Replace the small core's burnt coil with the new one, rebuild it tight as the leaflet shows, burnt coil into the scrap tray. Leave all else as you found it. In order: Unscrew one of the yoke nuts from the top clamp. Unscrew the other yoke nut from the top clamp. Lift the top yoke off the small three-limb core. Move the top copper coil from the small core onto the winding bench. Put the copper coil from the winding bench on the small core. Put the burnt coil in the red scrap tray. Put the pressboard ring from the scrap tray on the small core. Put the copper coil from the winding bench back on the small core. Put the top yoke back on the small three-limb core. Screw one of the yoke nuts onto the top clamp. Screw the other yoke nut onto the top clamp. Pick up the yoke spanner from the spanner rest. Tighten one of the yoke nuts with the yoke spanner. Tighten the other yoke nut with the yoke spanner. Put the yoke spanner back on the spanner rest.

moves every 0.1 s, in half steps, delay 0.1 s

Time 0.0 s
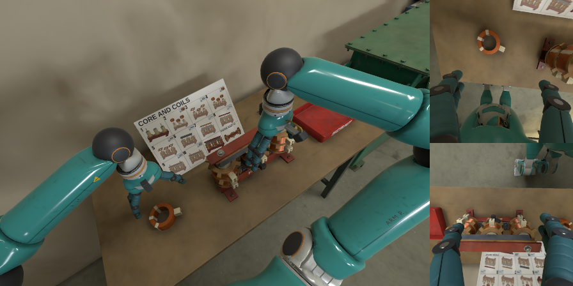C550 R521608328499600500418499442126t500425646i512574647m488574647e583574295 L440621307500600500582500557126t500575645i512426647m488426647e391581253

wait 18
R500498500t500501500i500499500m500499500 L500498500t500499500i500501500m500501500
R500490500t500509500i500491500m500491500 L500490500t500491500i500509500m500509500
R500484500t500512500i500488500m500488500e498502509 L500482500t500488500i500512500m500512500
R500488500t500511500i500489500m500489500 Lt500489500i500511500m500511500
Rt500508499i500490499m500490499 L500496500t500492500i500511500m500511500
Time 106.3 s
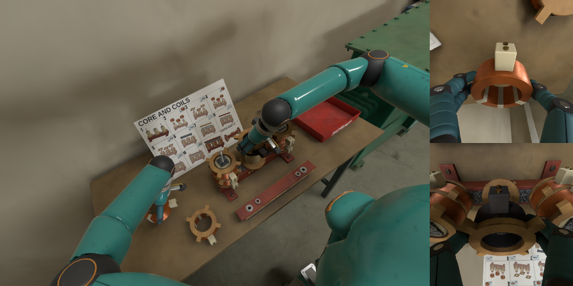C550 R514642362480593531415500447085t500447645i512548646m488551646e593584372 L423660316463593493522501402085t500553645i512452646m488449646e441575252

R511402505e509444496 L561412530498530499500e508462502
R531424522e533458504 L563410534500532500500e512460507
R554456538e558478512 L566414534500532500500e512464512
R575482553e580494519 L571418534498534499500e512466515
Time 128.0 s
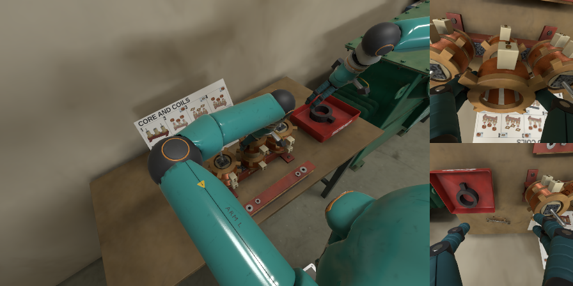C550 R578620390480593532415500447111t500436645i512563647m488563647e663568362 L514637362479593531418500443085t500555645i512454646m488451647e471567296

L501536498
L501536498e504516505
L501530498e504512505
L501520498e502510504
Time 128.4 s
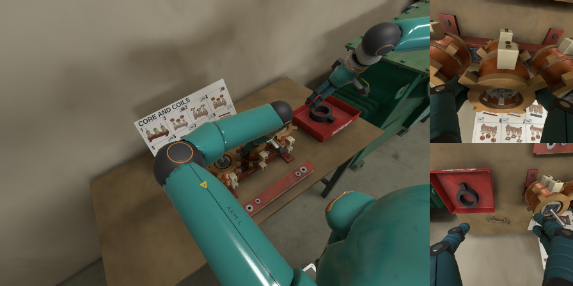C550 R578620390480593532415500447111t500436645i512563647m488563647e663568361 L514644362479593530418500443085t500555645i512454646m488451647e472572298

R501502498 L502512497e499508502
hold
L501500498
hold
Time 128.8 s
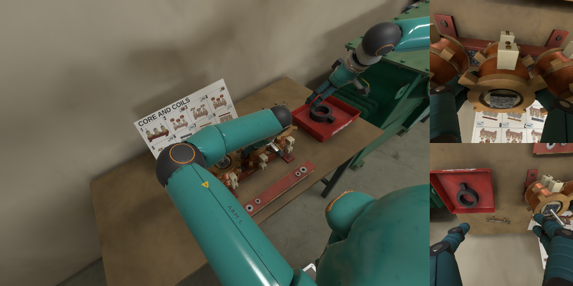C550 R578619390480593532415500447111t500436645i512563647m488563647e663568361 L514648362479593531418501443085t500555645i512454646m488451647e472573298

Rt500504500i500497500m500497500 L501502498t500468497i500525497m500526497
Rt500505500i500496500m500496500 Lt500489501i500509500m500509500
Rt500505500m500496500 L500500500t500501500i500499500m500499500
Ri500496500m500496500 Lt500502500i500498500m500498500
Rt500502500m500496500 Lt500503500i500497500m500497500
Rt500498500i500500499m500499500 L500498500t500503500i500496500m500496500
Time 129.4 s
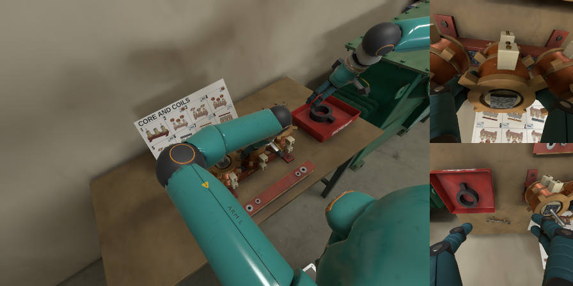C550 R579620390480593532415500447101t500441645i512559647m488559647e663568361 L515648362479593531418501443090t500557645i512452646m488449646e472573298

Rt500506501i500495500m500494500 Lt500509500i500486500m500488500
Rt500501500i500499500m500499500 Li500486500
Rt500506501i500495501m500495501 L500494500t500505500
Rt500499500i500501500m500502500 L500472500t500500501
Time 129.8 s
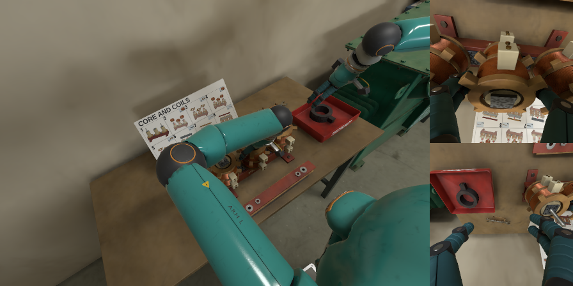C550 R579620390480593532415500447094t500444646i512555647m488555647e663568361 L515648362479593531418500443108t500565645i512441647m488440647e472573298

L500444500t500499500
L500420500t500499500
L498406499e500446484
L497402501498500499500e502444482
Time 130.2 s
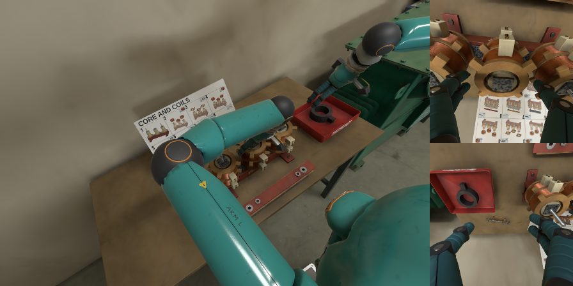C550 R579619390480593532415500447096t500443646i512556647m488556647e663568361 L515638361479593531418500443111t500565645i512437647m488437647e472568296

R498500499500498500500 L496408500497502498500e502452482
R484502495498492496500 L489440495492512498500
R467500492495484492500 L479470492489524498500
R452502487492476490500 L473496490486530496500
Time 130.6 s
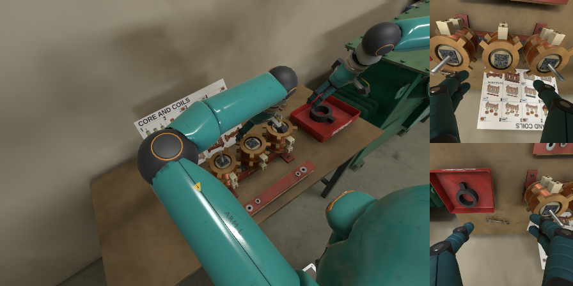C550 R577619389480593531416500445096t500443646i512556647m488556647e662568362 L514619361481594529416500446111t500565645i512437647m488437647e471558292

R444500484490472489500 L471500489484530495500
R440500482489470487500 L472500488484532495500
R439502481489468487500 L472502488484532495500
R436502482489468487500 L472502488484532495500
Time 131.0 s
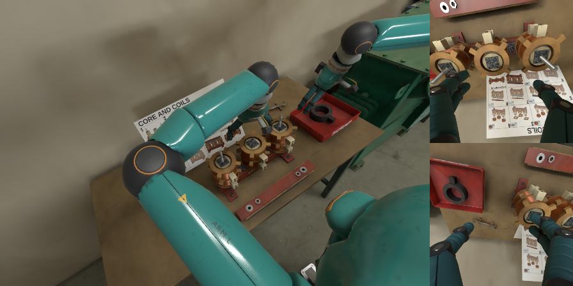C550 R566620386483596520429502430097t500443646i512556647m488556647e649570369 L508619358490597523406498467111t500565645i512437647m488437647e466560288

R438502483489468487500e421500522 L472502488483532497500
R438502483489468487500 L472502488483532497500
R439502481489470487500 L472502488484532495500e491506492
R439500481489470487500 L474498489486532496500
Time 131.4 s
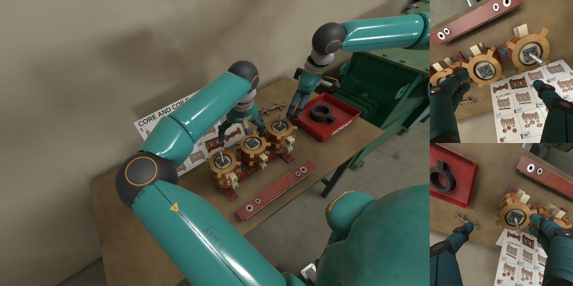C550 R553621382489599509448502414097t500443646i512556647m488556647e632571374 L502620355497599513400498491111t500565645i512437647m488437647e462563286

R439502481489468487500 L474502489486532496500
R440504482490468489500 L474504489484530495500
R442502483490472489500 L474500489486530496500
R453502485492478490500 L480500490488524497500
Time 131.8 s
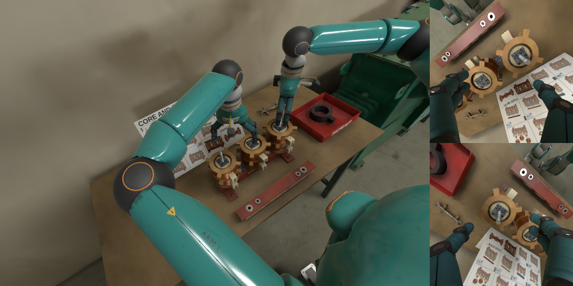C550 R540621378497600499470499405097t500443646i512556647m488556647e614572375 L496620353502600502401502514111t500565645i512437647m488437647e461565285

R467502489495482492500 L485502493491516499500
R484500495 L494500499496510500500
L498500499
hold
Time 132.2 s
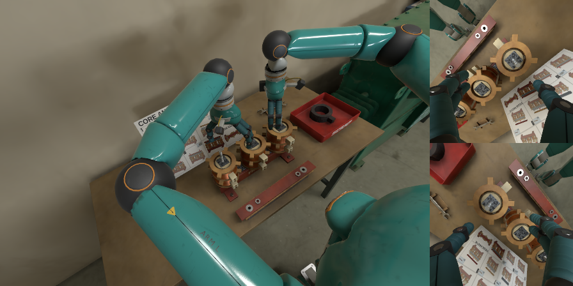C550 R532621375503600495482496402097t500443646i512556647m488556647e603573374 L493620351503600496404504528111t500565645i512437647m488437647e461566286

hold
R513502480 L514502478t500496500i500504500m500504500
R527504456 L528504454t500495500i500505500m500505500
R542506432 L541504433t500495500i500505500m500505500e478488468
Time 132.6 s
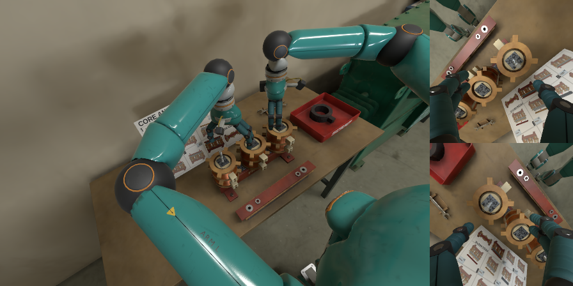C550 R533621374503600495482496402097t500443646i512556647m488556647e605573374 L494620350503600496404504528109t500564645i512438647m488438647e460566285

R549508420e544494506 L548506422t500497500i500504500m500504500e479486466
R550512418 L549512420t500498500e479492469
R544520424 L544522424t500501500i500501500m500501500e482500475
R538532434 L538534434t500496501i500505501m500505501e487506483
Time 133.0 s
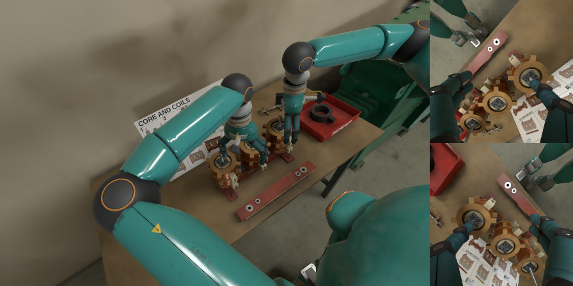C550 R543623358503600496482496402097t500443646i512556647m488556647e613572375 L504622334503600496404504528099t500559645i512443646m488443646e456564278

R533544445499500502500 L532544444t500499500i500501500m500501500
R525558459 L525558459
R518572471 L518572471i500498500m500498500
R509584482 L510584483
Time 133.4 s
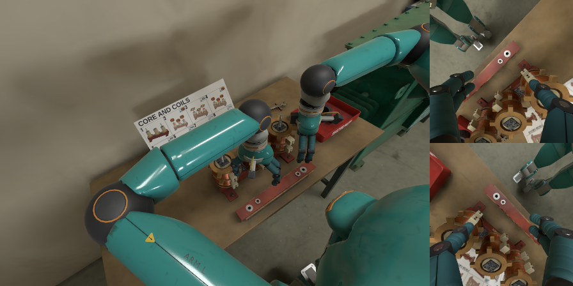C550 R550632346503600496482496402097t500443646i512556647m488556647e617576376 L511631322503600496404504528096t500557646i512445647m488445647e453567276

R502594492 L504594493i500499500m500499500
R502598497 L502598497e499550513
R501594498 L501594498e502546513
R500576500499498502500 L498576499
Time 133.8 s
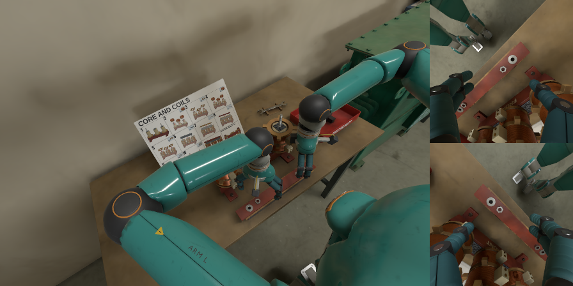C550 R552652343503600495482496402097t500443646i512556647m488556647e617588376 L512651319503600495404505528097t500558646i512443647m488443647e453577278

R500554500 L498554499
R500530500500500500500 L500530500
hold
hold
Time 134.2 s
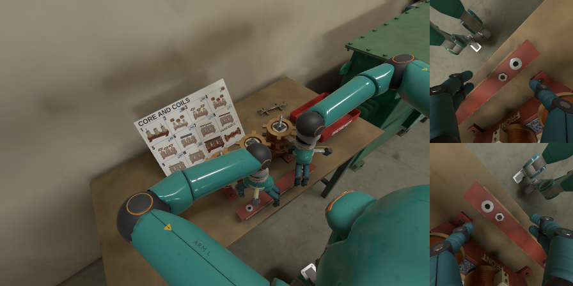C550 R552664343503600495483496402097t500443646i512556647m488556647e617595376 L512663319503600495404504527097t500558646i512444647m488444647e453584280

hold
R500522500 L500520500
R500542500 L500540500
R500548500e497522498 L500548500
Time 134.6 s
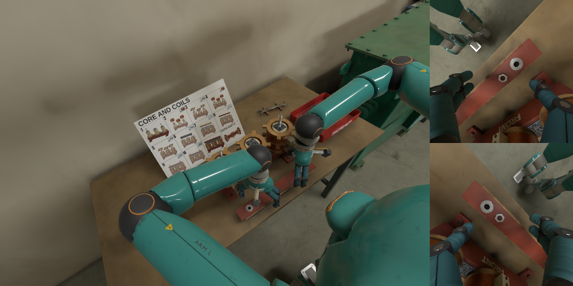C550 R552668343503600495482496402097t500443646i512556647m488556647e616596376 L512666319503600495404504528097t500558646i512444647m488443647e453585280

R499542502 L500544500
R500542500 L501542498
R500542500 L501540498
R500540500 L500540500
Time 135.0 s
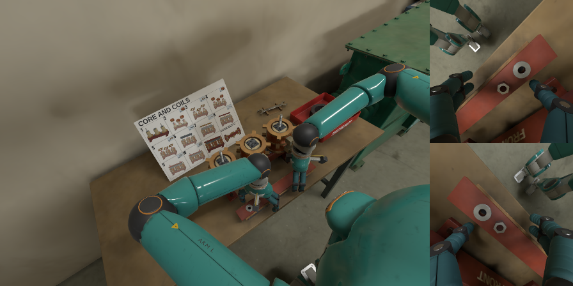C550 R552677343503600495482496402097t500443646i512556647m488556647e616601375 L513676319503600495404505527097t500558646i512444647m488443647e454592281

R500536500 L500536500
R500520500 L500522500
R500506500
hold
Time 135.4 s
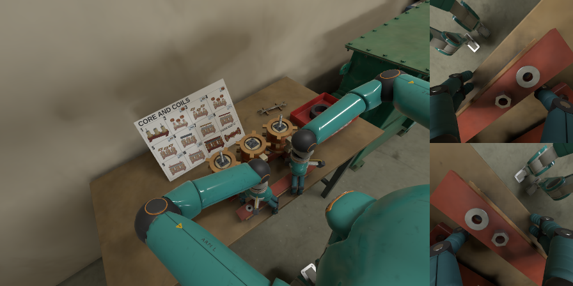C550 R552683344503600495482496402097t500443646i512556647m488556647e615605374 L512682319503600495404504527097t500558645i512444647m488443647e455596281

hold
Rt500506500i500495500m500496500 Lt500494500i500505500m500504500
hold
Ri500495500m500496500 Lt500495500m500505500
Ri500495500m500495500 Lt500497500i500505500m500505500
Ri500495500m500495500 Li500505500m500505500
Ri500495500m500495500 Lt500497500i500505500m500505500
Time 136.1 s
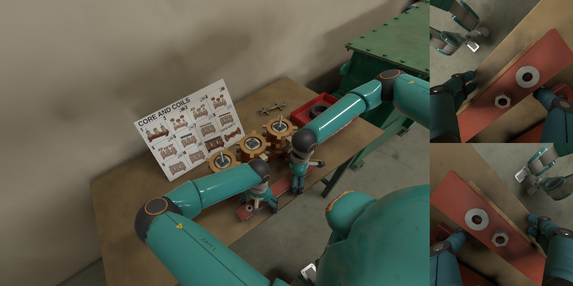C550 R552683344503600496482496402089t500446646i512551647m488553647e615605374 L512682319503600495404504527089t500554645i512448647m488448647e455596281

Rt500504500i500495500m500495500 Lt500496500i500505500m500505500
Rt500504500i500495500m500495500 Lt500496500i500505500m500505500
Rt500505500i500495500m500495500 Lt500496500i500505500m500505500
Rt500505500i500495500m500495500 Lt500496500i500505500m500505500
Rt500505500i500495500m500499500 Lt500495500i500505500m500505500
Rt500505500i500495500m500501500 Li500505500m500505500
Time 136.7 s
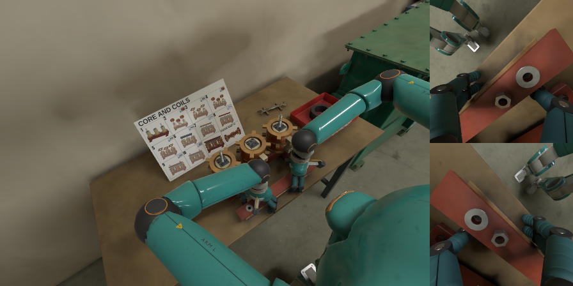C550 R552683343503600495482496402075t500451645i512541647m488544647e615605374 L512682319503600495404504527074t500549645i512458647m488457647e455596281

Rt500504500i500495500m500501500 Lt500495500i500505500m500499500
Rt500504500i500495500 Lt500495501i500505500m500499500
Rt500505500i500495500 Lt500495501i500505500
Rt500505500i500495500 Lt500495500i500505500
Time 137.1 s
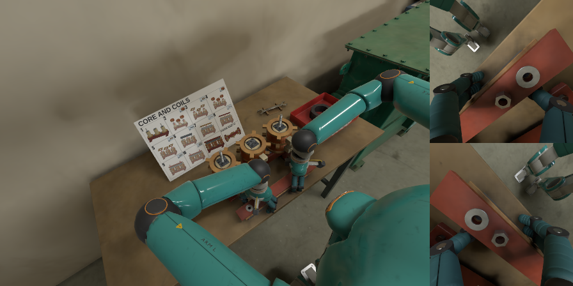C550 R552683343503600495482496402069t500455645i512536647m488545647e615605374 L512682319503600495404504527067t500544645i512464647m488457647e455596281

Rt500505500i500495500 Lt500495500i500505500
Rt500505500i500495500 Lt500495500i500505500
Rt500505500i500495500 Lt500499500i500505500
Rt500505500i500495500 Li500505500
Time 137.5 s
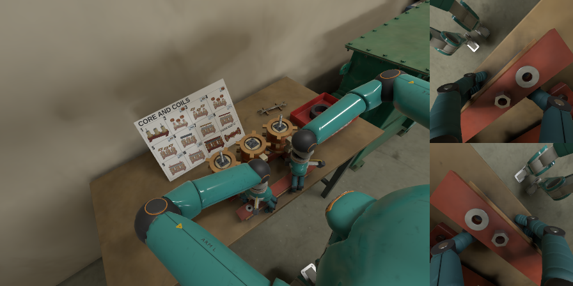C550 R552683344503600495482496402061t500460645i512530647m488546647e615605374 L512682319503600495404504527061t500541646i512469647m488456647e455596281

Rt500505500i500495500 Li500505500
Rt500505500i500495500 Li500505500
Rt500499500i500495500 Li500505500
Rt500499500i500495500 Li500505500
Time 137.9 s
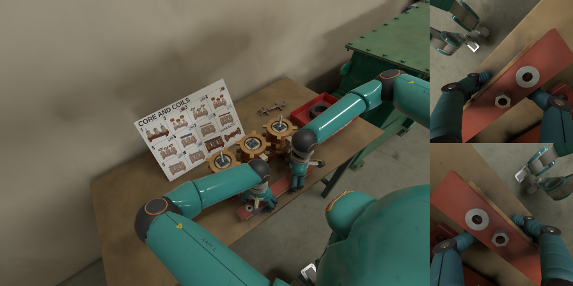C550 R552683344503600496482496402056t500462646i512525647m488546647e615605374 L512682319503600495404504527059t500541646i512475647m488456647e455596281

Rt500513497i500491497m500490499 Li500505500
Rt500528493i500482494m500479498 Li500505500
Rt500538486i500475489m500471495 Lt500493500i500505499m500505500
Rt500536487 Lt500479496i500514495m500516498
Rt500536486i500473489m500471494 Lt500466490i500523490m500526495
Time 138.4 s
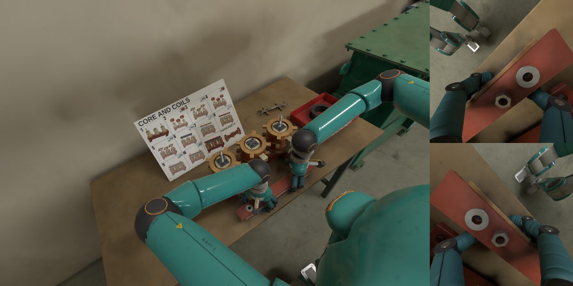C550 R552683344503600495483496402050t500465645i512523646m488543646e615605374 L512682319503600495404504527057t500541646i512479647m488457647e455596281

Rt500536487 Lt500463488i500526488m500528494
R500500500500506500500 L500500500500496500500t500463488i500528488m500530494
R500500500500512500500 L500500500500490500500i500528488
R500500500500518500500 L500500500500484500500t500464488
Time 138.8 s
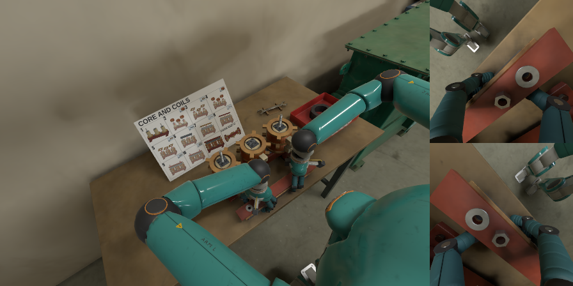C550 R552683344503600495483496401049t500466645i512523646m488542646e615605374 L512682319503600495404504528050t500537645i512480646m488460646e455596281

R500500500500520500500 L500500500500480500500
R500500500500520500500 L500500500500480500500
hold
hold
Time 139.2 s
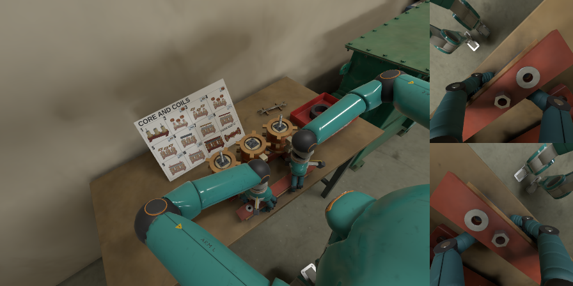C550 R552683344503600496480496402050t500465645i512523646m488543646e616605374 L512682320503600496403504525051t500538645i512480646m488459647e454596281

R500490500 L500490500
R500478500 L500478500
R500466500 L500466500e497476498
R499454502 L501454503e495466497
R500436500 L501438503
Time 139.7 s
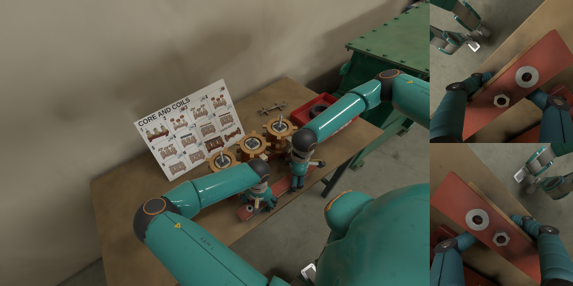C550 R552681343503600495480496402051t500466645i512523646m488544646e616605375 L512680319503600495403505525051t500537645i512480647m488458647e454595281

R500412500 L502412501
R497398501 L499398502
R498400499 L499400502
R502408497e505452503 L500408500
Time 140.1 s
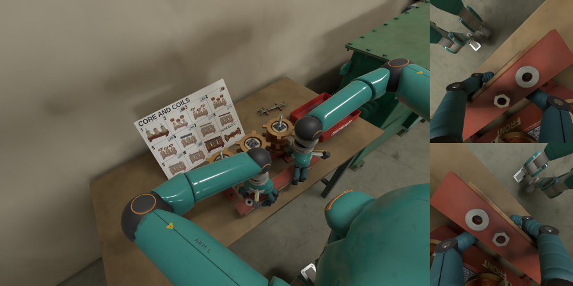C550 R552666344503600496480496402051t500466645i512523646m488544647e617596376 L512665320503600496403504525051t500538645i512480647m488458647e453586280

R500406500e506448501 L501406503
R500404500e504446500 L501404503
R500406500e504448500 L500404500
R500408500e504450498 L499406502
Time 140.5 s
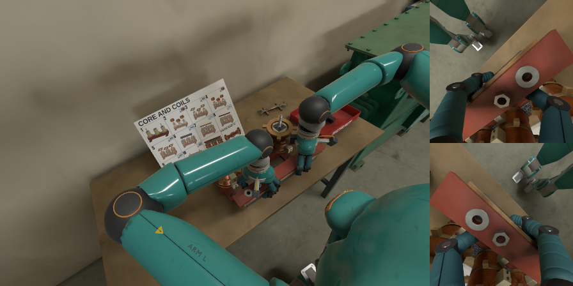C550 R552648344503600495480496402051t500466645i512523646m488544647e617586376 L512648320503600495403504526051t500538645i512480647m488458647e452576277

R499408502e502450497 L497406505
R495414509500518500500e500452496 L493412512
R491426515e498462496 L490426517500480500500
R484434526e496468495 L483434527
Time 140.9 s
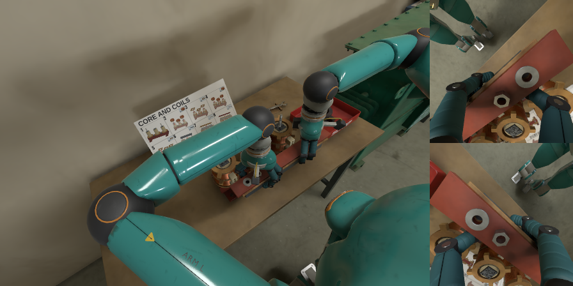C550 R551632344503600495480496402051t500466645i512523647m488544647e617577376 L512631320503600495404504526052t500537645i512480647m488458647e453567275

R479444534e493474496 L478444536
R474456543e488480497 L472456546
R469466551500518500500e483488497 L467466555
R463476560e479492496 L462476561
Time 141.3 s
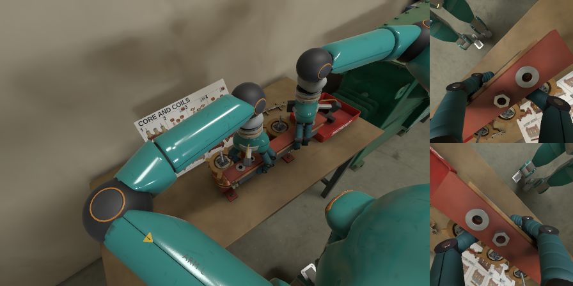C550 R547622352503600495480496402051t500466645i512523647m488544647e615573375 L507621327504600495403505526052t500538645i512480647m488458647e454563276

R460482565e474494496 L459482567
R459490567e467498496 L458490568
R459488567e465498495 L458488568
R464484558e466496494 L463484560
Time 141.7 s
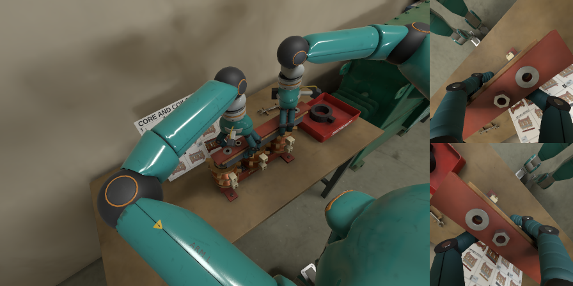C550 R538621366503600494479495402051t500466645i512523647m488544647e609574375 L499620341504600495404505526052t500538645i512480647m488458647e457565281

R473486544e471494494 L472486546
R486486522e483492497 L485486524
Re494494499
hold
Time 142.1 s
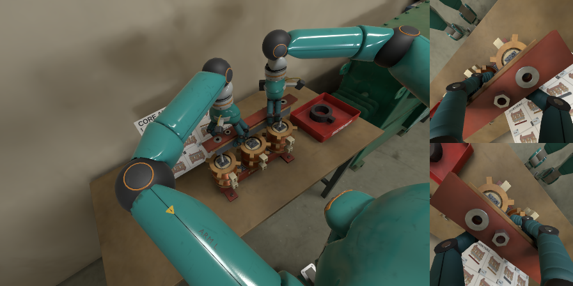C550 R532621376503600494479495402051t500465645i512523647m488543647e604574374 L493620352504600495404505526052t500538645i512480647m488458647e461566286

hold
R502486497
hold
hold
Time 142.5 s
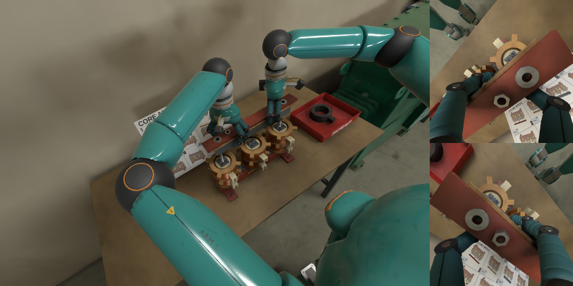C550 R532621376502600495479495402051t500466645i512523647m488543647e604574374 L493620352504600496404505526052t500538645i512480647m488458647e461566286

hold
hold
R501490494501518498500 L500492496
R502496492e498498499 L501498494
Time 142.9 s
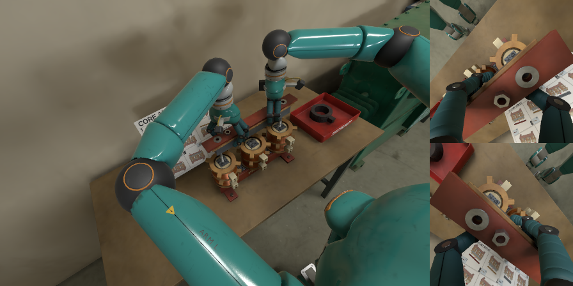C550 R532621376502600495479496402051t500466645i512523647m488543647e604574374 L493620352504600496404505526052t500538645i512480647m488458647e461566286

R502498492e503500499 L501498494
R503492495e504496500 L502492497
R502490497e503494499 L501490498
R502492497e503498499 L501492498
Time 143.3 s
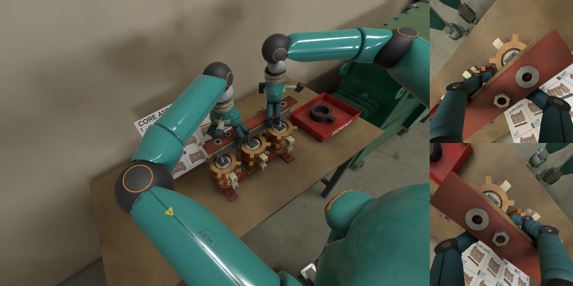C550 R532623375503600495479496402051t500465645i512523647m488543647e604575374 L493622351504600496404505526052t500538645i512480647m488458647e460567285

R502492497e503496499 L501490498
R502492497e503496499 L501492498
R502494497e503496499 L501494498
R502492497500516500500e501496498 L501492498
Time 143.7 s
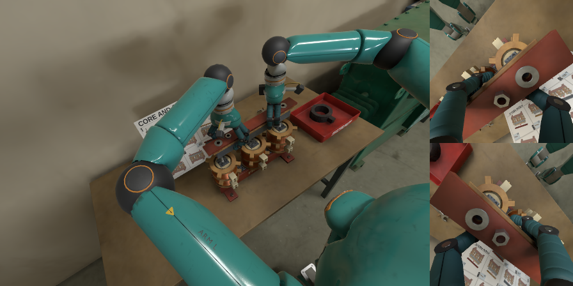C550 R532625375503600495479496402051t500465645i512523647m488543647e604576374 L493624351504600496404505526052t500538645i512480647m488458647e460568286

Re500496500
hold
hold
hold
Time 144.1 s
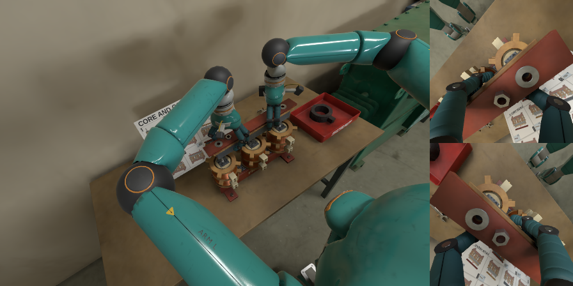C550 R532626375503600495479496402051t500466645i512523647m488543647e604576374 L493625351504600495404505526052t500538645i512480647m488458647e460569286

hold
hold
R502488497 L501488498
R501492498 L501490498
R501494498 L501494498
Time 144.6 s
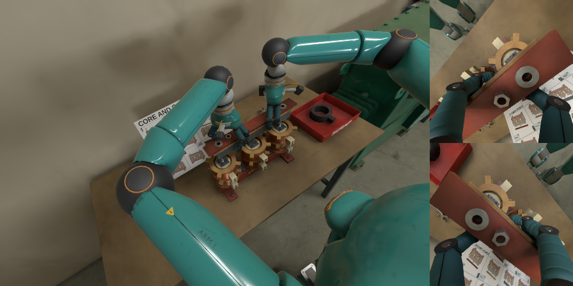C550 R532625375503600495479496402051t500466645i512523647m488543647e604576374 L493624351504600496404505526052t500538645i512480647m488458647e460569286

R502496497 L503496499
R502498497 L503498499
R502502497 L502500497
R502502497e504502500 L502502497
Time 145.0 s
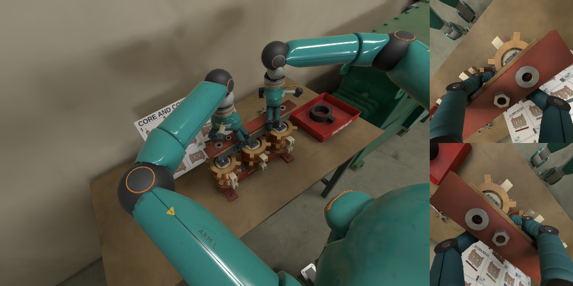C550 R532628376503600495479496402051t500465645i512523647m488543647e604577374 L493627352504600496404505526052t500538645i512480647m488458647e460570286

R502502497e504502500 L501502498
R502500497e503500499 L501500498
R502498497e503500499 L501498498
R502496497e503498499 L501496498
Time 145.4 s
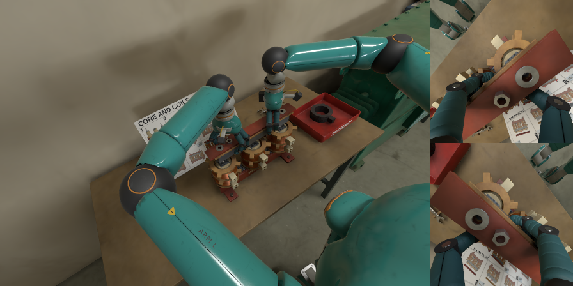C550 R532632376503600495480496402051t500466645i512523647m488543647e604579375 L493631351504600496404505526052t500538645i512480647m488458647e459572286

R502494497e503498499 L501494498
R500490496e503496499 L501490498
R500488496e503496499 L502488497
R502488497e500496500 L502488497
